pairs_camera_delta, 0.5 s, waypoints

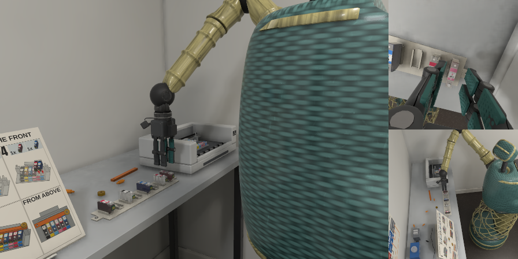R -108 108 1136, 1 98 19, 52 -17 84, 34. Base. Camera 409, -2 -98 -20

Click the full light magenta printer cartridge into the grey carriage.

position x=-1 y=+36 z=+8 grip=-13 | base forward=+0 left=+0 turn_left=+0.0
